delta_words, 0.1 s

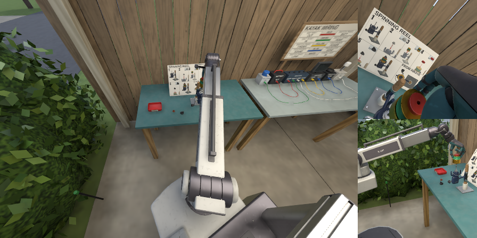R 192 511 821, 1 100 0, 13 0 99, 47, tips 15 14 122, 24 78 123, 6 75 123, -8 28 65, -17 31 56. Base. Camera 826, 0 77 64, 100 0 0

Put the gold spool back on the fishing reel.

R left 8 down 12 away 1 ccw 1 close 15t500509499i499495500m500495499r500500499l501500501 B500500500
